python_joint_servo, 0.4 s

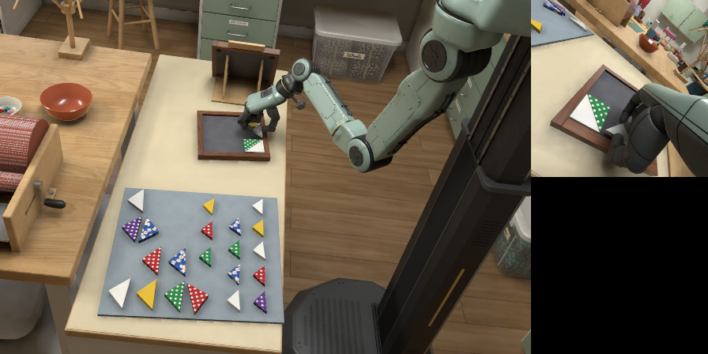R joints 58 13 91 32 -85 -58, 453 -370 35, 0 0 -100, 100 6 0, 12, tips 22 34 129, 23 78 131, 8 53 83, -13 50 73. Torso joints 671. Base. Camera 514 1056 1169, -6 -73 -68, -99 -4 13
arm.servo_j([1.006, 0.228, 1.588, 0.558, -1.481, -1.018])
arm.gripper.move(0.012)
arm.move_thumb(0.022, 0.034, 0.129)
arm.move_index(0.023, 0.078, 0.131)
arm.move_middle(0.008, 0.053, 0.083)
arm.move_ring(-0.013, 0.050, 0.073)
torso.move(0.671)
base.move(0.000, 0.000, 0.000)

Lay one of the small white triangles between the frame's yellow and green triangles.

arm.servo_j([1.006, 0.227, 1.561, 0.560, -1.457, -1.035])
arm.gripper.move(0.009)
arm.move_thumb(0.022, 0.035, 0.128)
arm.move_index(0.023, 0.075, 0.130)
arm.move_middle(0.008, 0.052, 0.083)
